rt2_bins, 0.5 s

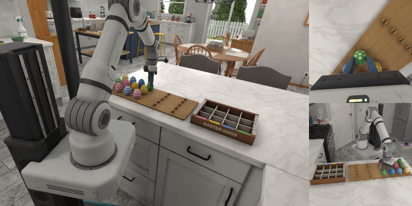R 165 565 57, 0 0 -100, 37 -93 0, 36. Base. Camera 322 -434 475, -11 87 -48, 99 15 6

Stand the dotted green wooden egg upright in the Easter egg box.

0 135 125 146 128 128 128 178 128 128 128
